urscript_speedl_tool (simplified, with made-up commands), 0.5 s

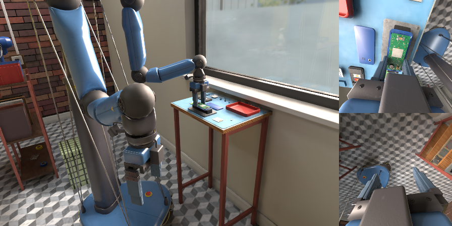R -78 384 452, 0 100 0, -38 0 -93, 94. L 139 452 1179, 0 100 0, -85 0 -52, 43. Base. Camera 495, -2 39 92, 100 6 0

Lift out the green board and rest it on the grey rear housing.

right: speedl(in_tool([0.000, 0.000, 0.000, 0.00, 0.00, 0.00]), a=5)
right: rq_move(0)
left: speedl(in_tool([-0.001, -0.002, -0.019, 0.00, 0.00, 0.00]), a=5)
left: rq_move(154)
set_base([0.000, 0.000, 0.000])
